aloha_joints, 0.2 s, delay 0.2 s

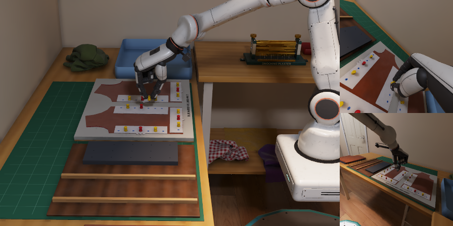R joints 24 9 110 19 27 -54, 637 -201 95, 5 -12 -99, 100 0 5, 0, tips 21 52 176, 23 79 178, 9 64 89, -15 61 80, -31 59 72. Torso joints 347. Base. Camera 562 1293 785, 0 -89 -46, -100 0 1
[0.420, 0.160, 1.923, 0.333, 0.478, -0.939, 0.00, 0.021, 0.052, 0.176, 0.023, 0.079, 0.178, 0.009, 0.064, 0.089, -0.015, 0.061, 0.080, -0.031, 0.059, 0.072, 0.347, 0.000, 0.000, 0.000]

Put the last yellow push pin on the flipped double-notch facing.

[0.506, 0.191, 1.954, 0.496, 0.459, -1.163, 0.00, 0.023, 0.071, 0.170, 0.027, 0.060, 0.170, 0.009, 0.064, 0.089, -0.015, 0.061, 0.080, -0.030, 0.059, 0.073, 0.347, 0.000, 0.000, 0.000]
